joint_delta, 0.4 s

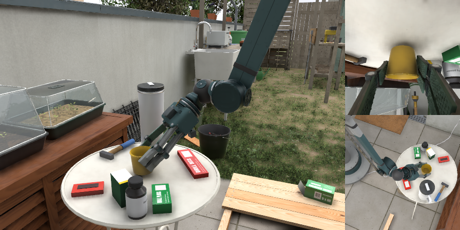R joints 104 61 160 47 70 -72, 10 -930 720, 57 -50 -64, 66 75 0, 74. Torso joints 191. Camera 711 -543 1118, -88 -36 -31, -38 93 0

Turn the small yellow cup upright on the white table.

R499509502496502504530
